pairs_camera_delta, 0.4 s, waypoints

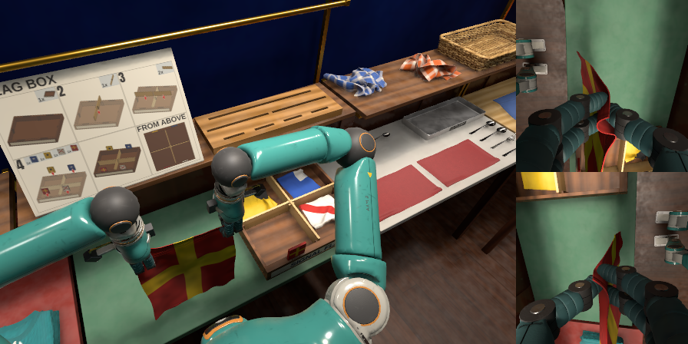R -75 124 777, -12 57 81, 46 76 -46, 0, tips 0 -7 146, 12 4 147, -12 5 147. L -249 187 710, -11 55 83, -46 -77 45, 0, tips 0 9 146, 12 -2 147, -12 -2 147. Base. Camera 1795, 2 -70 -71

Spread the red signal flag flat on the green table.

R: position x=+30 y=+73 z=-11 rotation rx=-14.7 ry=+5.6 rz=-5.8 thumb thumb_x=+0 thumb_y=+14 thumb_z=-7 index index_x=+0 index_y=-11 index_z=-5 middle middle_x=+0 middle_y=-10 middle_z=-4 | L: position x=+30 y=+74 z=-11 rotation rx=-14.7 ry=+5.9 rz=-5.5 thumb thumb_x=+0 thumb_y=-13 thumb_z=-6 index index_x=+0 index_y=+10 index_z=-5 middle middle_x=+0 middle_y=+11 middle_z=-5 | base forward=+0 left=+1 turn_left=+0.0
